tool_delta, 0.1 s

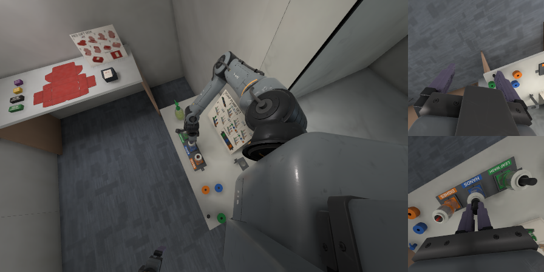R -87 892 365, -10 99 -2, -18 1 98, 13. L -193 758 -264, 0 100 0, 18 0 98, 94. Base. Head -80 66. Camera 1072, 0 91 41, 100 0 0

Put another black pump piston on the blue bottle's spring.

R500500500500500500496 L500500500 E501500
